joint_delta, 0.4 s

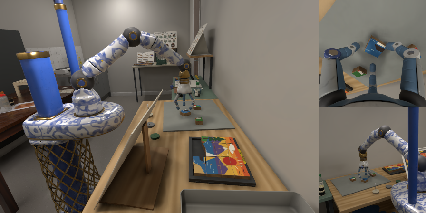R joints -21 49 -4 79 3 53 -11, 582 181 67, -1 -1 -100, 88 47 -1, 69, tips 0 -43 147, 37 21 146, -37 21 146. Torso joints 589. Base. Camera 531 -817 448, -10 93 -35, 99 8 -6

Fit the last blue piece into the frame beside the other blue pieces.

R502507502497501496499500t500499499i500500500m500500500
